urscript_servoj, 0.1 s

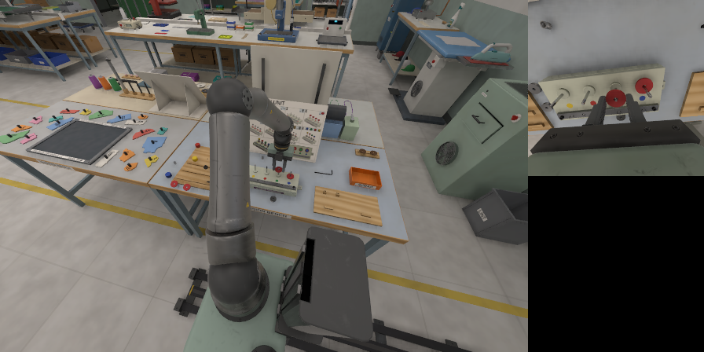R joints 70 43 -29 97 24 54 -18, 29 -514 89, 0 14 -99, -100 2 0, 36. Torso joints 509. Base. Camera -48 75 736, 16 -62 -77, -97 -25 0
servoj([1.2265, 0.7566, -0.5094, 1.6982, 0.4183, 0.9434, -0.3228])
rq_move(172)
set_torso([0.509])
set_base([0.000, 0.000, 0.0000])

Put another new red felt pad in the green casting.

servoj([1.2297, 0.7664, -0.5046, 1.6997, 0.4232, 0.9319, -0.3259])
rq_move(191)
